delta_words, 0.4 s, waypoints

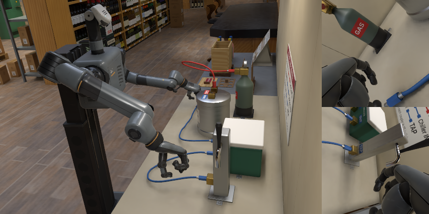R -2 638 806, 13 91 -39, 88 7 46, 18, tips 17 23 107, 26 70 109, 6 44 75, -13 41 66. L 171 810 1808, 23 94 27, -95 16 27, 17, tips 17 -23 107, 26 -70 109, 6 -44 75, -13 -40 66. Base. Camera 872, -4 42 90, 100 9 0

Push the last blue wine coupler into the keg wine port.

R right 0 close 1t499500501i500501501m500500499r500500500 L right 4 down 44 near 3 tipaway 0t500501500i500500500m500500500r500499499 B500500500
